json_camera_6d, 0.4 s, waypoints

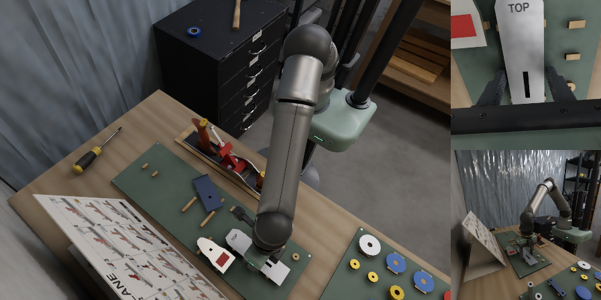R 90 280 773, -3 58 82, 62 -63 46, 58. Base. Camera 1639, 3 -57 -82
{"arm": {"position": [0.090, 0.280, 0.773], "rotation": [-0.780, -0.523, 0.343, 0.625, -0.628, 0.465], "gripper": 0.058}, "base": [0.000, 0.000, 0.000]}

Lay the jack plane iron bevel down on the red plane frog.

{"arm": {"position": [0.090, 0.280, 0.772], "rotation": [-0.781, -0.520, 0.347, 0.625, -0.631, 0.459], "gripper": 0.052}, "base": [0.000, 0.000, 0.000]}
